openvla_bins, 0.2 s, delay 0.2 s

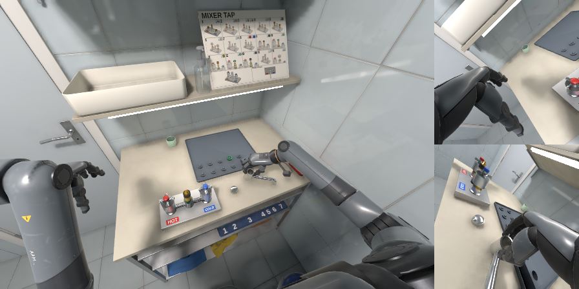R 164 135 773, -21 67 71, -94 -35 5, 31, tips 17 23 123, 26 70 124, 6 70 124, -14 43 56. L -368 131 461, 0 73 68, 26 65 -71, 96, tips 17 13 122, 29 -106 123, 6 -107 125, -18 -107 121. Base. Camera 681, 0 -73 -68

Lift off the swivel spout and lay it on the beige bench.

128 128 128 128 128 128 108 128 124 128 129 132 128 128 132 128 128 128 129 128 128 128 128 128 128 255 128 128 128 128 128 128 128 128 128 128 128 128 128 128 128
